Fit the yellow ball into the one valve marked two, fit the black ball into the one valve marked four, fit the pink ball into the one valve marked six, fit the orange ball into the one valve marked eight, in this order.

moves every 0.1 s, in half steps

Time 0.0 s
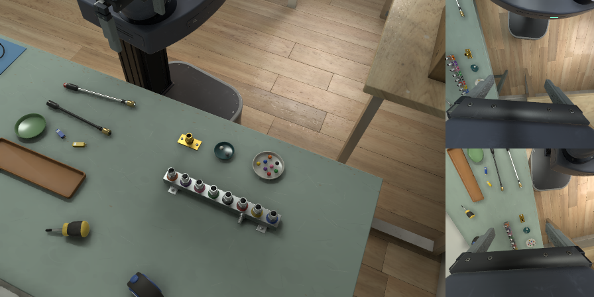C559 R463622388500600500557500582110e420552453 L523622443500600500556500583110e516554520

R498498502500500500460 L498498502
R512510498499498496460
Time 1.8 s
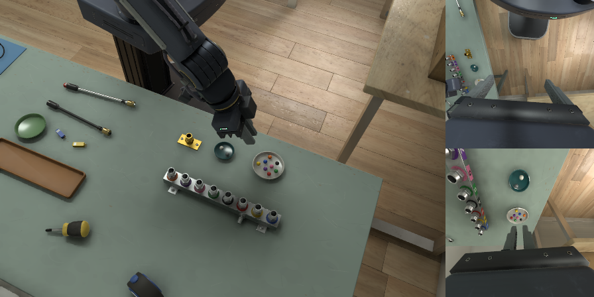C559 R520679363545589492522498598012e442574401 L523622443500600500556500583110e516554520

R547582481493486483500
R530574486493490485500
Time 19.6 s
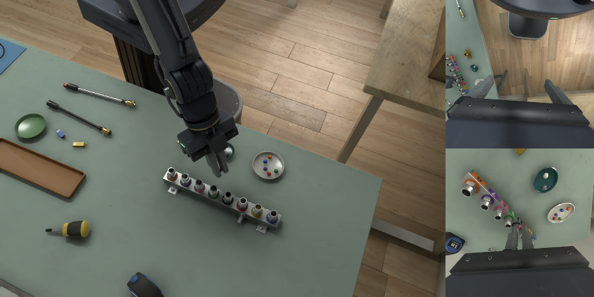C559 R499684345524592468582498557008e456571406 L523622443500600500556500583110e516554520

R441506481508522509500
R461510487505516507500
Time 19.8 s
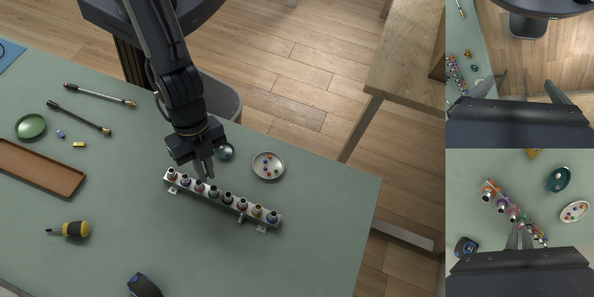C559 R493684343519593469587499550008e456571406 L523622443500600500556500583110e516554520

R481506496503508504500
R492502502500504502500
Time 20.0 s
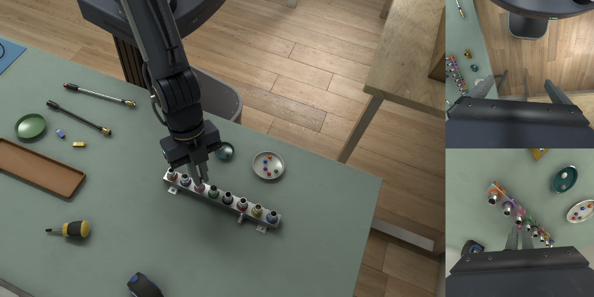C559 R491686342516594470588500547008e457571405 L523622443500600500556500583110e516554520

R496498503
hold
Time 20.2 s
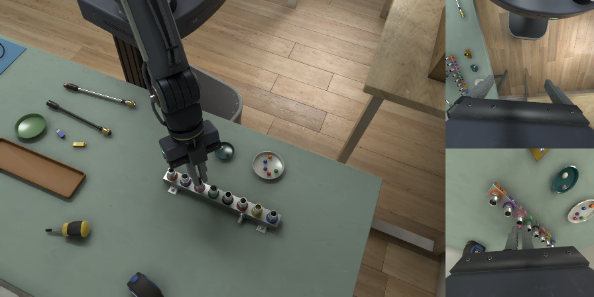C559 R490686342516594470589500546008e457571405 L523622443500600500556500583110e516554520

R500498502
R500506502
R500512502
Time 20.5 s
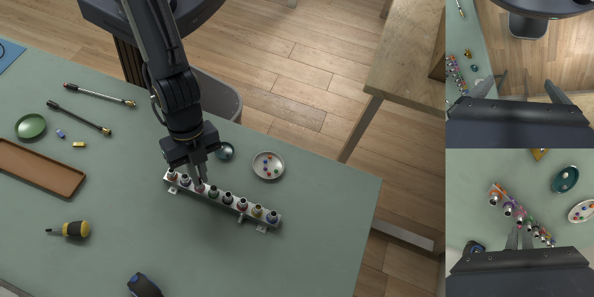C559 R490686342516594470589500546008e457572405 L523622443500600500556500583110e516554520

R500512502
R500506502500500500504
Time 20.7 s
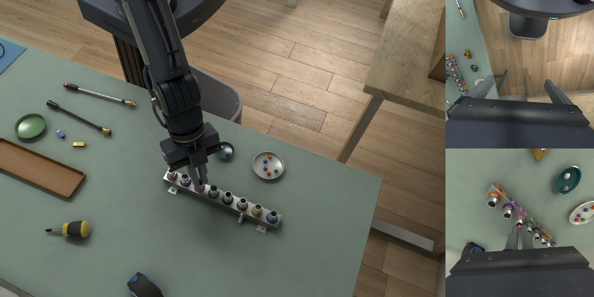C559 R490688342516594470589500546008e458573404 L523622443500600500556500583110e516554520

R498502502
hold
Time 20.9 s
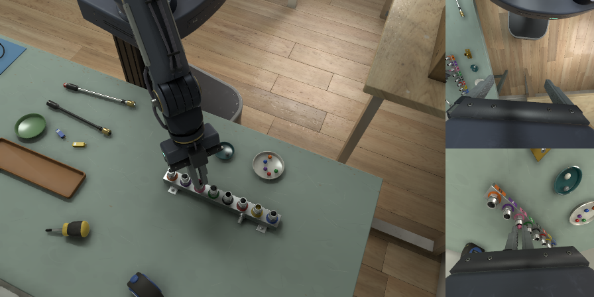C559 R490688342516594470589500546012e458573404 L523622443500600500556500583110e516554520

hold
hold
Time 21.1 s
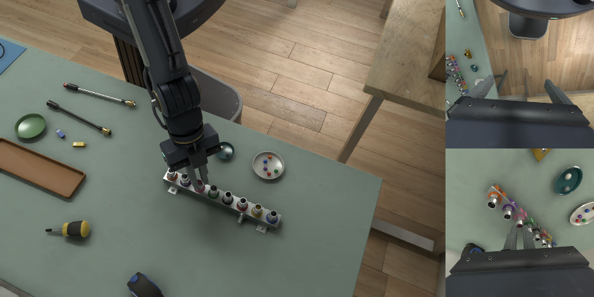C559 R490688342516594470589500546012e458573404 L523622443500600500556500583110e516554520

hold
hold
Re489502496
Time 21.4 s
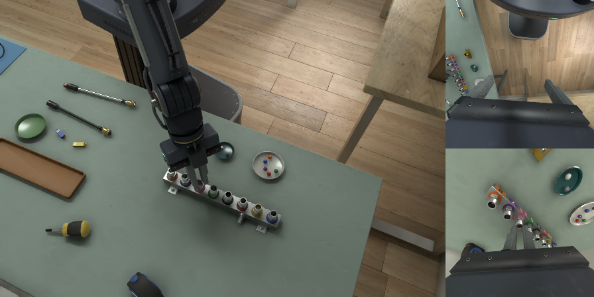C559 R490688342516594470589500546012e458573404 L523622443500600500556500583110e516554520

Re478504490
Re471506487
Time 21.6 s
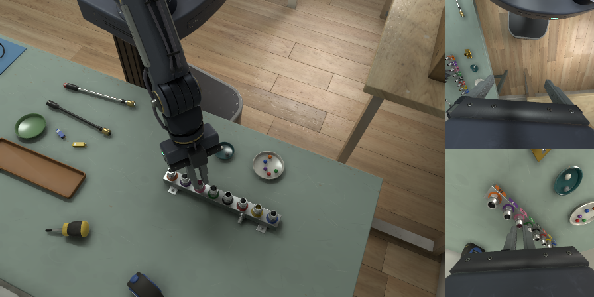C559 R490688342516594470589500546012e455573403 L523622443500600500556500583110e516554520

Re469506486
Re467508486
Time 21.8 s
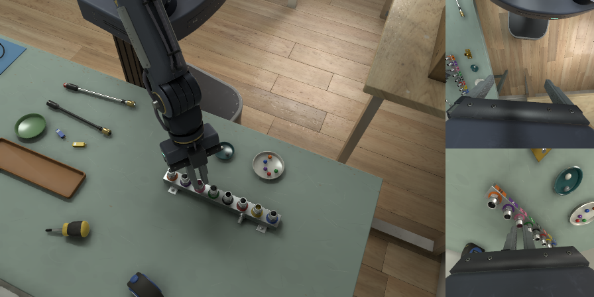C559 R490688342516594470589500546012e452574402 L523622443500600500556500583110e516554520

Re467510486
Re465512486
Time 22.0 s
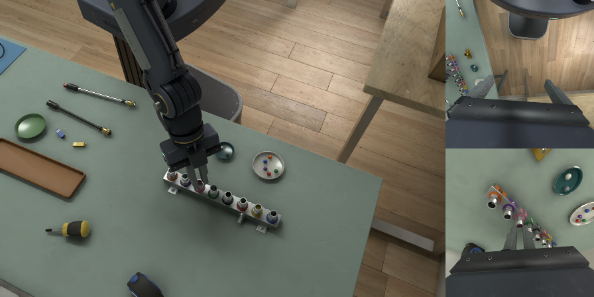C559 R490688342516594470589500546012e449575400 L523622443500600500556500583110e516554520

R502496502e467510488
R512486508496506499500e490498500
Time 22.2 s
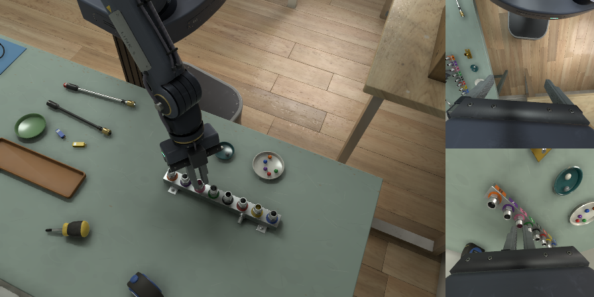C559 R490688342516594470589500546012e445576399 L523622443500600500556500583110e516554520

R528476517494514499500
R548478529492522500500
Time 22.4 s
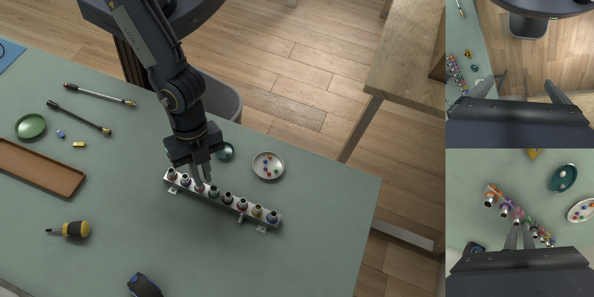C559 R493686343515593467591501542012e447574401 L523622443500600500556500583110e516554520

R564486536492530500500
R573494541490534500500
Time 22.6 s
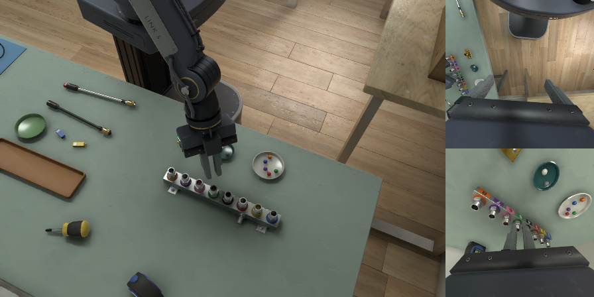C559 R499685346511592463594501533012e455572404 L523622443500600500556500583110e516554520

R573496541488536500500
R573496543487536498500
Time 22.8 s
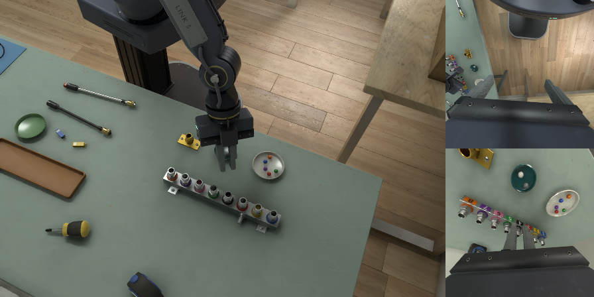C559 R507685350507591459598503521012e466571408 L523622443500600500556500583110e516554520

R573496543487536498500
R573500543487536498500
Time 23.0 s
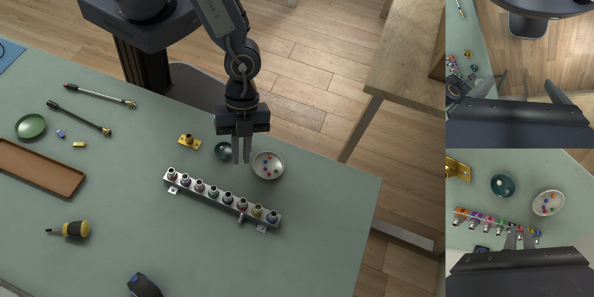C559 R515684355502589454600502508012e475572414 L523622443500600500556500583110e516554520

R573508541487534498500
R566520538489534498500e581538531
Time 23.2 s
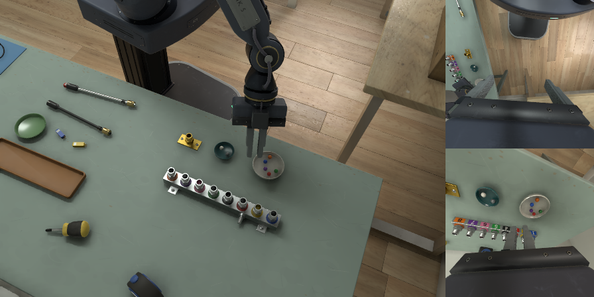C559 R522685359496587451600502496012e485574419 L523622443500600500556500583110e516554520

R557532534490532500500
R538538525492526500500
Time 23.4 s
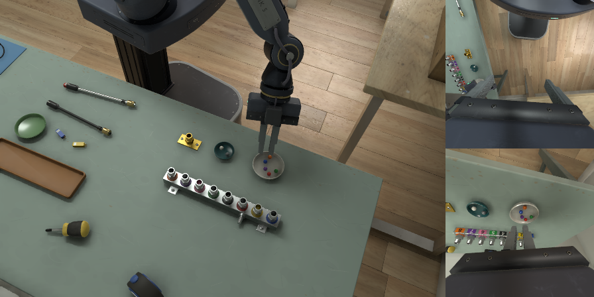C559 R529689362490585449599501484012e493579421 L523622443500600500556500583110e516554520

R517534513494518499500
R503520506496510499500
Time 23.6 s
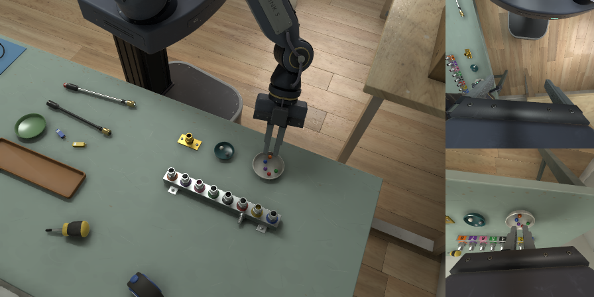C559 R531692364487584447597501477012e498582423 L523622443500600500556500583110e516554520

hold
hold
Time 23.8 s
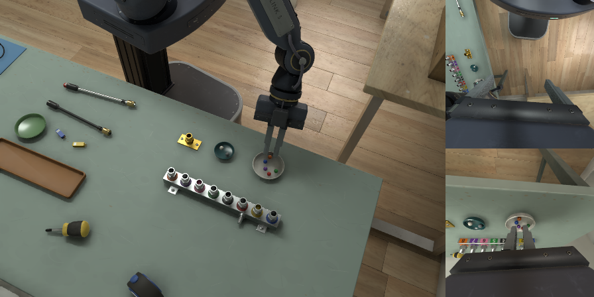C559 R531693364486584447597500475012e499583424 L523622443500600500556500583110e516554520

hold
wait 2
R500500500
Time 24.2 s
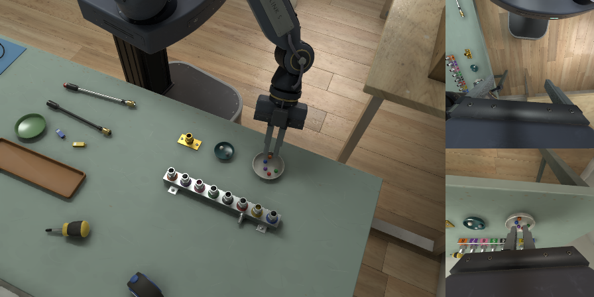C559 R531693364486584447597500475012e499583424 L523622443500600500556500583110e516554520

hold
hold
hold
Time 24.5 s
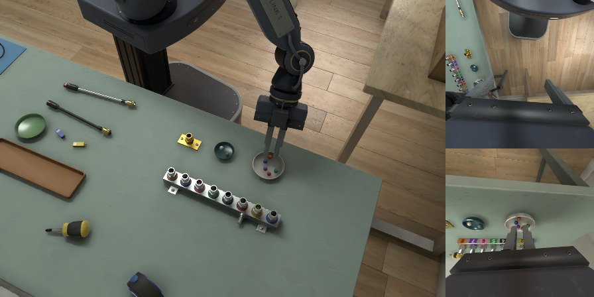C559 R531694364486584447597500476012e499584423 L523622443500600500556500583110e516554520

R498508502500502500500
R498520502500504500500
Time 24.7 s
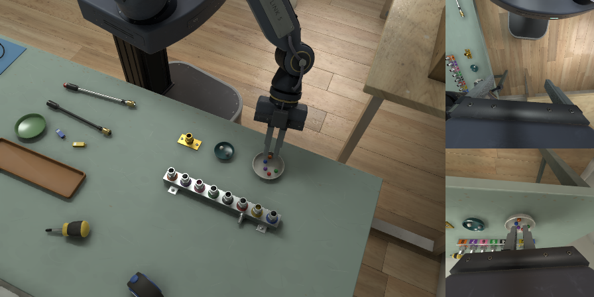C559 R531695364486584447597500475012e499584423 L523622443500600500556500583110e516554520

R498524500
R498518500e501514485
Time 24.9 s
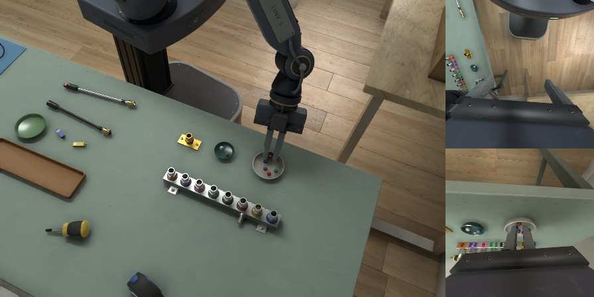C559 R531698363485584447596501474012e501586423 L523622443500600500556500583110e516554520

R498512502e499510486
R500506502e500506492
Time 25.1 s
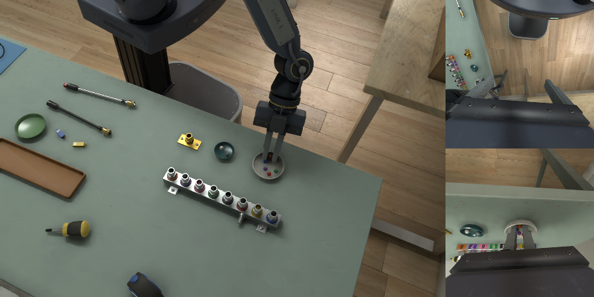C559 R531699364485584447596500474012e500587421 L523622443500600500556500583110e516554520

Re502504500
hold
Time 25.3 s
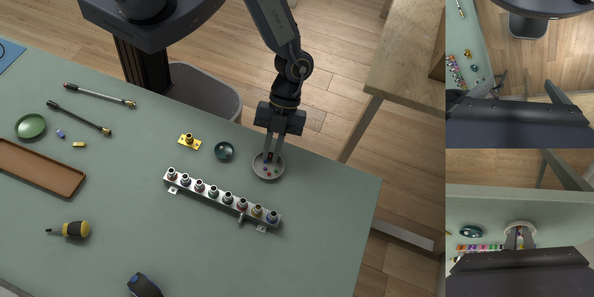C559 R531699364485584447597500474012e501587421 L523622443500600500556500583110e516554520

R498498500500500500496
hold
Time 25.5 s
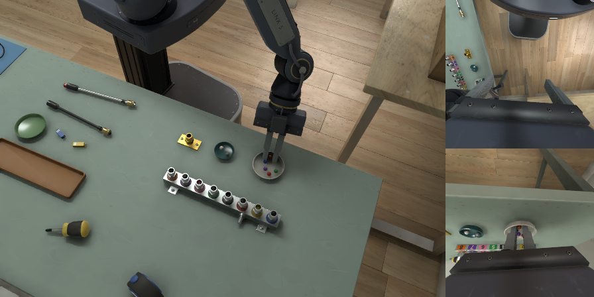C559 R531699363485584447597501474012e501587421 L523622443500600500556500583110e516554520

hold
hold
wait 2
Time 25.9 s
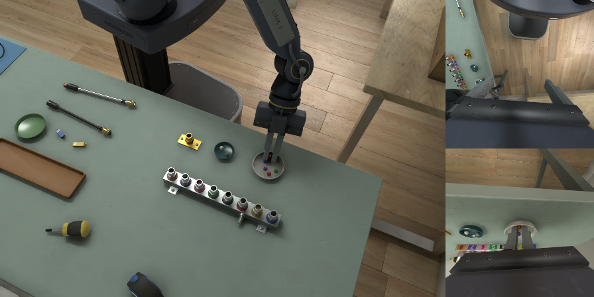C559 R531699363485584447597501474009e501588421 L523622443500600500556500583110e516554520

R496468501506500497500
R487440498511500496500
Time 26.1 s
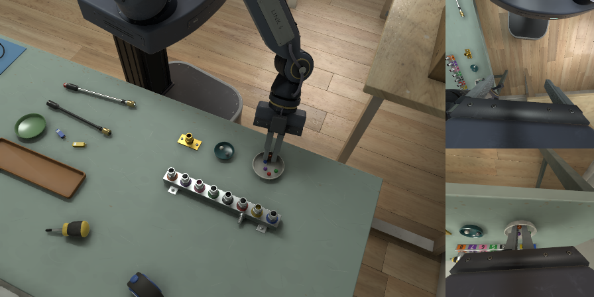C559 R531697364486584448597500474009e499586421 L523622443500600500556500583110e516554520

R460426492517502495500
R432436487523502493500
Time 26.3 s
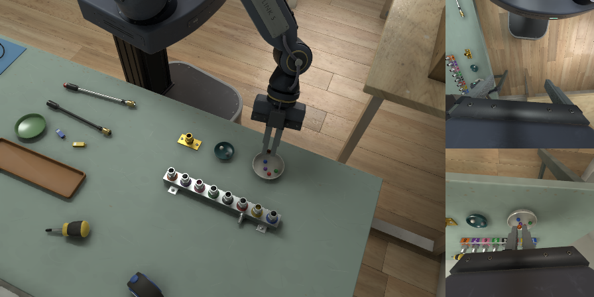C559 R528690363487587453596500474009e491580418 L523622443500600500556500583110e516554520

R408454477527502493500
R397478475527500493500
